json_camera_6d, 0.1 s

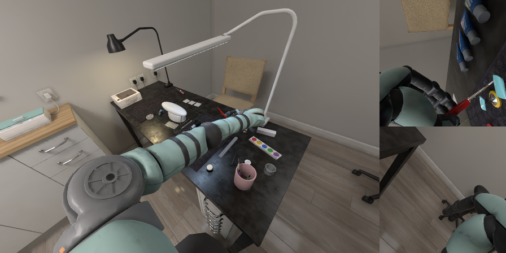R 474 291 265, 12 74 66, 71 -53 46, 81, tips 13 -10 103, 18 89 104, 3 90 105. L 230 -51 766, -62 30 73, -34 73 -59, 5, tips 13 -29 105, 20 -45 106, 6 -48 106. Base. Head 46 35. Camera 586, -12 -74 -66
{"right": {"position": [0.474, 0.291, 0.265], "rotation": [-0.695, -0.414, 0.588, 0.709, -0.533, 0.462], "gripper": 0.081, "thumb": [0.013, -0.010, 0.103], "index": [0.018, 0.089, 0.104], "middle": [0.003, 0.090, 0.105]}, "left": {"position": [0.230, -0.051, 0.766], "rotation": [0.711, 0.609, 0.351, -0.337, 0.734, -0.590], "gripper": 0.005, "thumb": [0.013, -0.029, 0.105], "index": [0.020, -0.045, 0.106], "middle": [0.006, -0.048, 0.106]}, "base": [0.000, 0.000, 0.000], "head": [0.803, 0.614]}

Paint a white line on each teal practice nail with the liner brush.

{"right": {"position": [0.474, 0.291, 0.265], "rotation": [-0.694, -0.413, 0.589, 0.709, -0.532, 0.462], "gripper": 0.081, "thumb": [0.013, -0.010, 0.103], "index": [0.018, 0.089, 0.104], "middle": [0.003, 0.090, 0.105]}, "left": {"position": [0.229, -0.050, 0.767], "rotation": [0.712, 0.610, 0.349, -0.338, 0.733, -0.590], "gripper": 0.000, "thumb": [0.016, -0.039, 0.102], "index": [0.019, -0.039, 0.104], "middle": [0.005, -0.045, 0.104]}, "base": [0.000, 0.000, 0.000], "head": [0.803, 0.614]}
